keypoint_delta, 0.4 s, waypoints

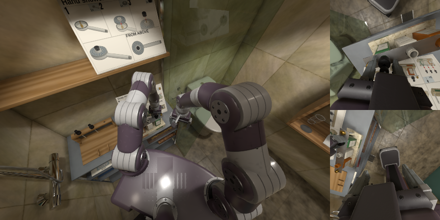R 89 607 324, 0 100 0, 94 0 -34, 94. L -75 789 496, 0 100 -1, -100 0 -3, 45. Base. Camera 961, 0 82 58, 100 0 0

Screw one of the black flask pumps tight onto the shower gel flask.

R500500499500499501500500501 L500456498501500500501499508 B500500500
